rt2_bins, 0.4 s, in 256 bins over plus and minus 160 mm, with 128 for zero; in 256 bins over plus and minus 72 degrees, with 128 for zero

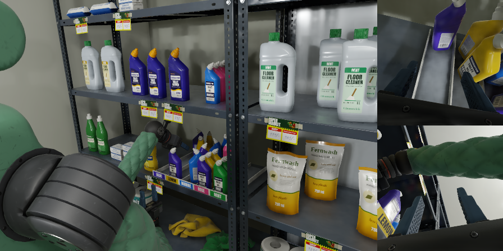R 759 100 -1, 0 0 100, -97 26 0, 55. L 1038 72 103, 75 -21 -62, -27 -96 0, 73. Base. Camera -236 -583 642, 86 41 -29, 41 -91 -6

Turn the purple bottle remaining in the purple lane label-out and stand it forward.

0 128 128 128 128 128 128 127 174 118 126 130 134 125 87 128 128 128
